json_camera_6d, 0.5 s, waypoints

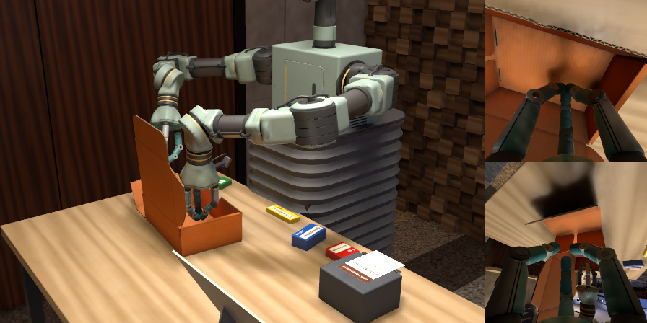R -225 -9 1607, -3 97 -22, 93 -5 -37, 17, tips 0 -20 145, 13 7 144, -13 7 144. L -106 130 1394, -3 89 46, 96 14 -22, 0, tips 0 6 147, 7 -4 147, -6 -4 148. Base. Camera 657, -1 -94 -34
{"right": {"position": [-0.225, -0.009, 1.607], "rotation": [0.371, 0.221, 0.902, 0.928, -0.052, -0.368], "gripper": 0.017, "thumb": [0.000, -0.020, 0.145], "index": [0.013, 0.007, 0.144], "middle": [-0.013, 0.007, 0.144]}, "left": {"position": [-0.106, 0.130, 1.394], "rotation": [0.262, -0.438, 0.860, 0.965, 0.143, -0.221], "gripper": 0.000, "thumb": [0.000, 0.006, 0.147], "index": [0.007, -0.004, 0.147], "middle": [-0.006, -0.004, 0.148]}, "base": [0.000, 0.000, 0.000]}

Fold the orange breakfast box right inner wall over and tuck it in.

{"right": {"position": [-0.243, 0.005, 1.644], "rotation": [0.836, 0.190, 0.515, 0.549, -0.264, -0.793], "gripper": 0.027, "thumb": [0.000, -0.022, 0.147], "index": [0.019, 0.010, 0.147], "middle": [-0.019, 0.011, 0.147]}, "left": {"position": [-0.115, 0.137, 1.424], "rotation": [0.014, -0.511, 0.860, 1.000, 0.011, -0.009], "gripper": 0.000, "thumb": [0.000, 0.001, 0.145], "index": [0.002, -0.001, 0.144], "middle": [0.000, -0.001, 0.145]}, "base": [0.000, 0.000, 0.000]}
